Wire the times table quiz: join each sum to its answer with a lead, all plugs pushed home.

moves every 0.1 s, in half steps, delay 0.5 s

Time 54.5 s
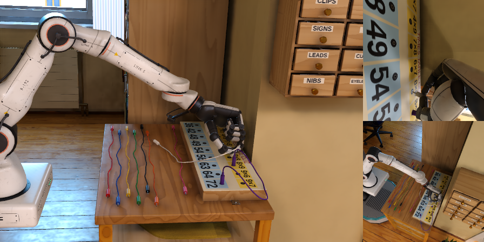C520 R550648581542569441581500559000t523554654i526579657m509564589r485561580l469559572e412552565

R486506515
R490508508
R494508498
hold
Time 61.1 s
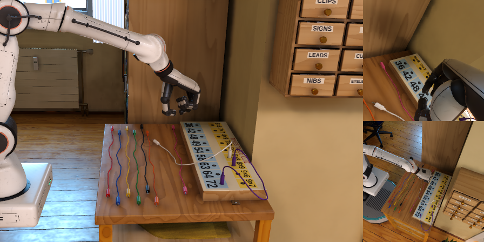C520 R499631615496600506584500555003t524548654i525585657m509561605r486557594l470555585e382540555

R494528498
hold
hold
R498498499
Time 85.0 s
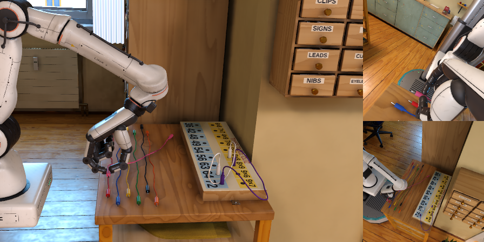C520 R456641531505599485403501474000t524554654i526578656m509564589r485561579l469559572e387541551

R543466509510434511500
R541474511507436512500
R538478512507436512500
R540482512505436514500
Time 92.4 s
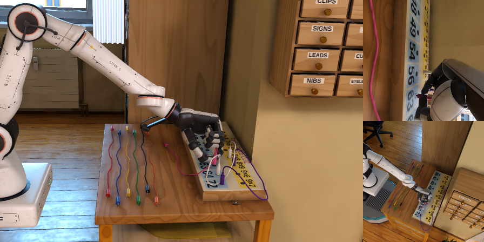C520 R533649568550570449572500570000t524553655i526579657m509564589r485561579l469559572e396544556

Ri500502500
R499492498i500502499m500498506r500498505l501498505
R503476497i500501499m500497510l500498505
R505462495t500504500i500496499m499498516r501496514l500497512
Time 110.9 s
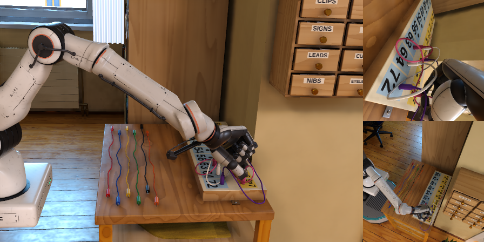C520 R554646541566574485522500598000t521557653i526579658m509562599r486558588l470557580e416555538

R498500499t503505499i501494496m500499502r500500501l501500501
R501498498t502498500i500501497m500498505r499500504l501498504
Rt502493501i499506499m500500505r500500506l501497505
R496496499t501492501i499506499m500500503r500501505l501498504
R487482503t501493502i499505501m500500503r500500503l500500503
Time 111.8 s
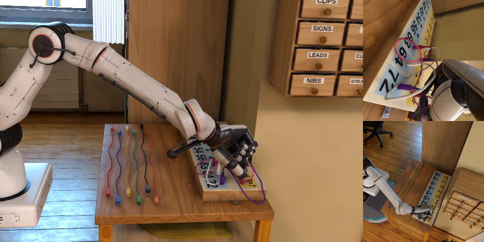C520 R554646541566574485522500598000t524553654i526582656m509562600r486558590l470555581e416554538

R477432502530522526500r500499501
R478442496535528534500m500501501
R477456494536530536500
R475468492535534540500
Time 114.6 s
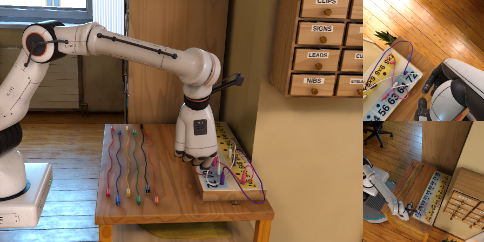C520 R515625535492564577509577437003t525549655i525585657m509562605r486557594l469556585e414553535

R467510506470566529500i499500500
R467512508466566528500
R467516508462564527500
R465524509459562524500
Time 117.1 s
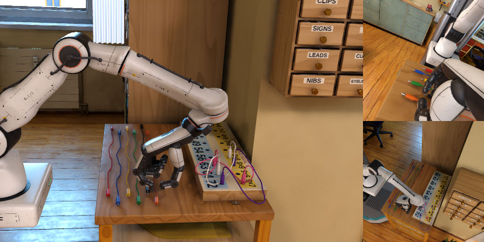C520 R488655529493597478400494502003t525549655i525585657m509562605r486557594l469556585e428563549

R498512499
R498508499
Rt500505500i501495500
hold
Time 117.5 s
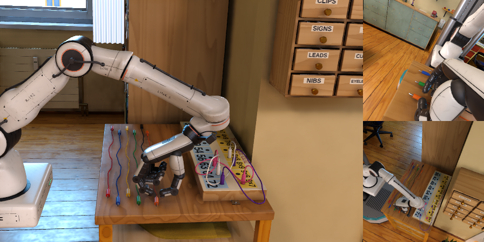C520 R488659524491597478401490496003t525549655i525585657m509562605r486557594l469556585e430565548

Ri501494500
Rt499499500i500494500
Rt500501499i500496498m500500499r500500499l501500499
Rt501506496i501494495m500500496r500500496l501500496
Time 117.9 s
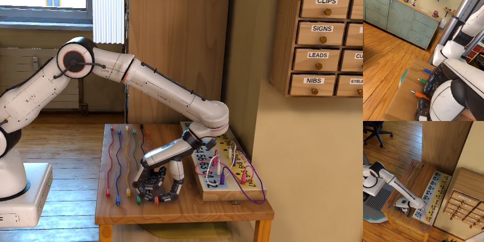C520 R488662524491597478401490495003t525549655i525585657m509562605r486557594l469556585e431566548

Rt502510495i502492494m500500495
Rt501507497i501495497m500500495r500500496l501501496
Rt501507497i501494497m500500495r500500496l501501496
R498500499t501508497i501493497m500500496r500500496
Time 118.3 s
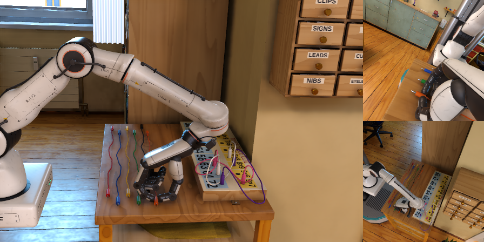C520 R488662524491597478401490495000t525553655i526580658m509562605r486557594l469556585e431566548

Rm500500496r500501496l500501497
Rt501509496i501492496m500500496r500501496l500501497
R498502499
Rt501510496i502491496m500500496r499501497l500501497
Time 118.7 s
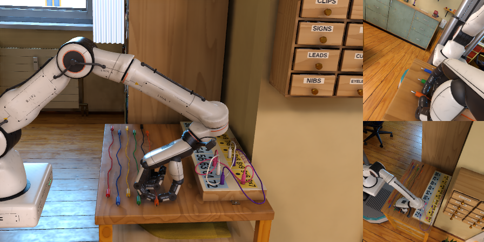C520 R488662524491597478401490495000t525553654i526579656m509562600r486557590l470556581e431566548

R498500499
Rm500501497r499501497l500501497
hold
Rm500502498r500502498
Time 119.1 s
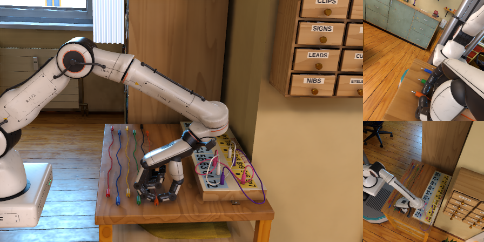C520 R488662524491597478401490495000t525554654i526579656m509562595r486558585l470558577e431566548

hold
R498490499t501512495i501489494r500502499
R500472500t502513494i502488493
R503448505500494500500i502487493
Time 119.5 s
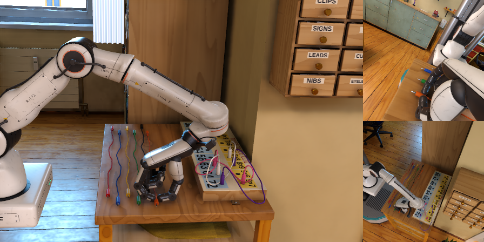C520 R488662524491597478401490495000t525554654i527579656m509563590r486559581l469559573e431566548

R509428515504484501500t502509496i502490495
R514418524508472502500t502510495
R519414530510462501500t501512495i502488494
R523418531512454503500t502513494i503487493
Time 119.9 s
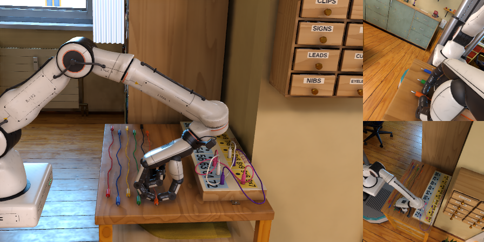C520 R488661524491597478401490495000t524554654i526579657m509564589r486560579l469559572e431565548

R521424530513448505500
R521432530513442507500
R522442528513440507500
R525454531512440509500
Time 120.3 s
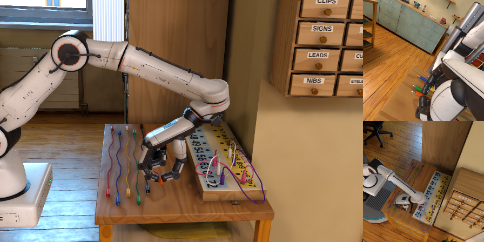C520 R491645528494598482403490479000t525554654i526579657m509564589r486561579l469559572e427562550

R526462534512440511500
R528470536511438513500
R530476537509436513500
R530484537507436512500
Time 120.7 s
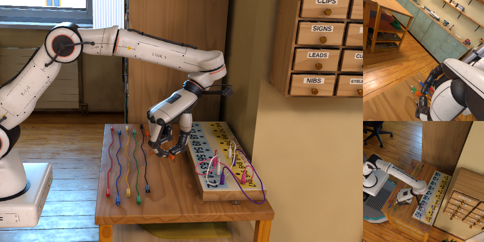C520 R496630535496599490420491441000t525554654i528579657m509564589r486561579l469559572e421557554

R529490539507438514500
R527494538505438514500
R527498538502438515500
R527498538500438515500
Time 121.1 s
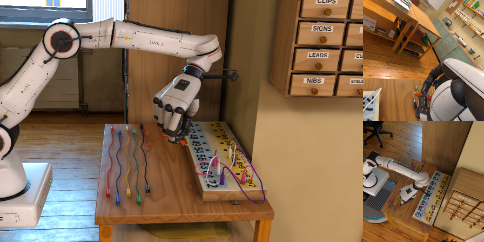C520 R502622543488599496456491411000t525554654i528579657m509564589r486561579l469559572e418555558

R527500538498438514500
R527500540498436514500
R525500540497438512500
R523500539495438511500
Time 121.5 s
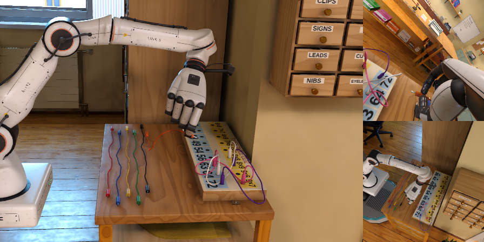C520 R508621551478597492504493400000t525554655i528579657m509564589r486561579l469559572e416554562

R522500543491438510500
R524500543489438510500
R522500543490438508500
R521500545490436508500
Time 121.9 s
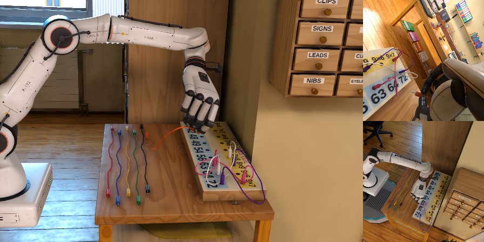C520 R514621559471593478549495413000t525554654i528579657m509564589r486561579l469559572e414554565

R523500547488436505500
R525502548487438503500
R526502550487438501500
R528502553488440499500
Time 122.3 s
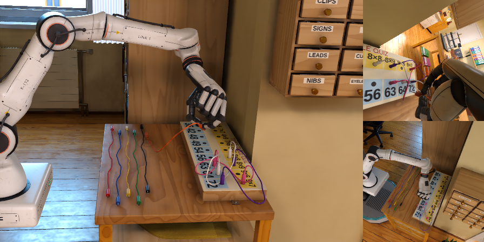C520 R519621567476588458584497446000t525554654i528579657m509564589r486561579l469559572e410552568

R531502558488440499500
R536502561488444497500
R542502569489444495500
R545508574491450494500t503513493
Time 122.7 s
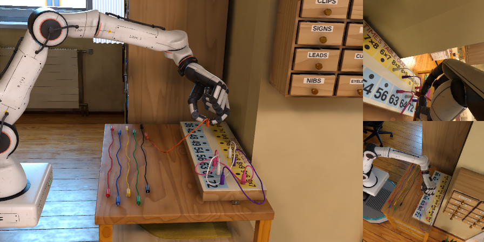C520 R526621577495581441600499490000t525554654i528579657m509564589r486561579l469559572e405549568

R547518572495458495500
R544542563497470495500
R534572546
R520590528
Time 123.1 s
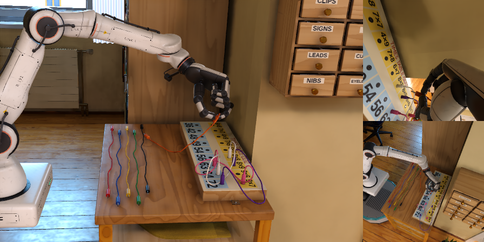C520 R535621590523573436594501534000t525554654i528579657m509564589r486561579l469559572e402548568

R509590513
R503576505
R500556500
R498532499
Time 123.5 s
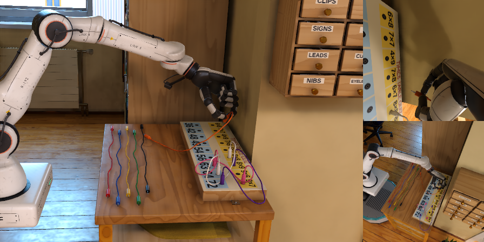C520 R546628605541569440582502557000t526554654i528579657m509564589r486561579l469559572e407551572

R499514498t502512494i500489494
Rt503513494i501488493
Ri501487493
hold
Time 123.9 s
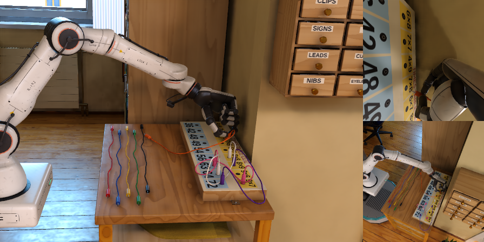C520 R548645608541569440582501557000t526554654i528579657m509564589r486561579l469559572e414557576

hold
R496500499
R496498501
R495498503
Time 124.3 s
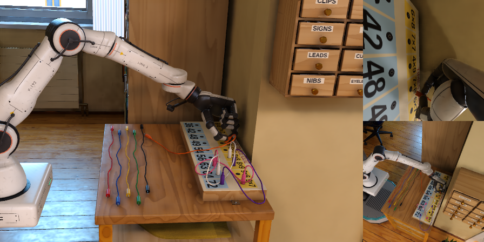C520 R548647608542569441582500558000t524554654i527579657m509564589r486561579l469559572e415557577

R493500504
R493504504
R493506504
R493510502
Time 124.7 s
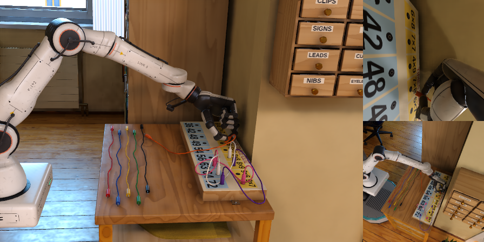C520 R548647608542569441581500558000t524554654i526579657m509564589r486561579l469559572e415557577

R493512502
R490510506
R485508511
R482506514
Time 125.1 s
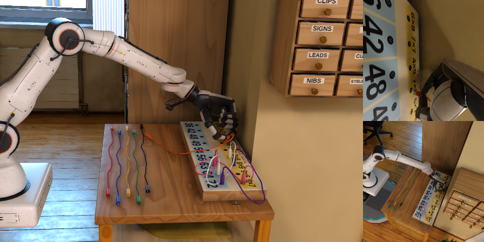C520 R547647610542569441582500558000t525554654i526579657m509564589r486561579l469559572e414557577

R484502514
R483506518
R483508516
R488508507
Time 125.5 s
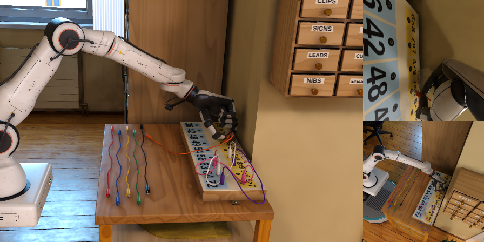C520 R546648611542569441582500558000t524554654i526579657m509564589r486561579l469559572e414557577

R495508497
R497508495
R499506498
hold
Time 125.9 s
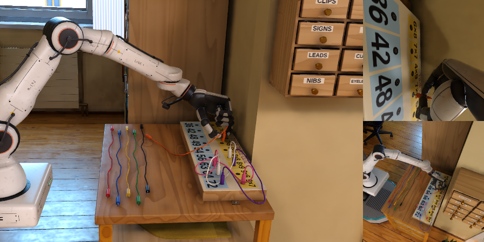C520 R544647614542569441581500558000t524554655i526579657m509564589r486561579l469559572e413557578

R497506497
hold
hold
R498508499t503511495i502490495
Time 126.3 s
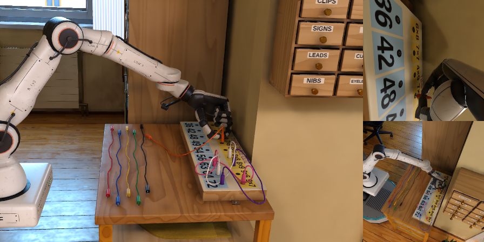C520 R543648615542569441581500558000t525554655i526579657m509564589r486561579l469559572e413557579

R498510499t501504498i501496498
Rt500499500i500501500
hold
R499502498t501498500i500502500
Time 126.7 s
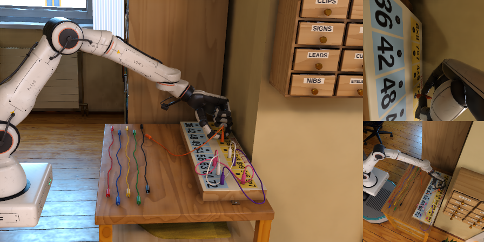C520 R543648615542569441582500558000t525554655i526579657m509564589r486561579l469559572e413557579

R499494498t500497500i499503500
Rt500496500i499504500
R499492498t500498500m500498505r500498503l500499502
R502478494m500499508r500497509l501497508
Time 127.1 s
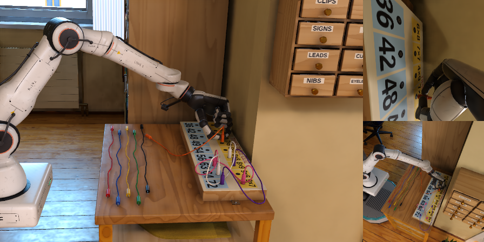C520 R543650615542569441582500558000t524553655i526580657m509564589r486561579l469559572e413557579

R505462489t500505499i501496499m500498516r500497514l501496512
R504470491t500506499i501494499
R501486496
R498498499t500503500i501495500
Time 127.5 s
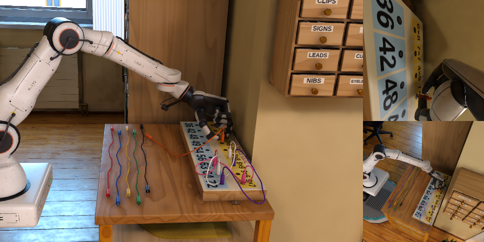C520 R543649615542569441582500558003t525549655i525583657m509564589r486561579l469559572e413557579

Rt500498500i500498500
R499500498t500502498i500496497m500500498r500500499l501501499
R499504498t501509495i502490494m500499495r500500496l501501496
R497512497t502514494i503487493
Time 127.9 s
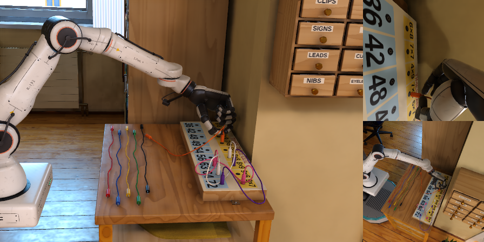C520 R544644614542569441582500558000t525554654i526580657m509562605r486557593l470555584e412556578

R495522497m500500495r500500496l501501496
R496526493m500500495r500500496l501501496
R496528491r500500496
R496526491m500500496r500501496l500501497
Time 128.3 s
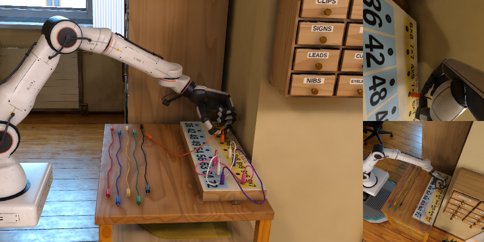C520 R544644614542569441582500558000t524553654i526578656m509562604r486557593l470555584e412556578

R498520493m500500496r500501496l500501497
R495520495
R493520494m500500496r499501496l500501497
hold
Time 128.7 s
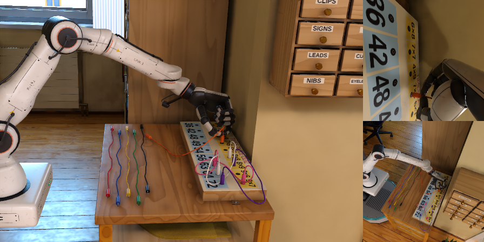C520 R544646614542569441582499558000t522554654i528578657m509561598r486557587l470557578e412556578

R494518492t504513494m500501497r499501497l500501498
R497510497m500502498r500502498
R498502499
R498500501
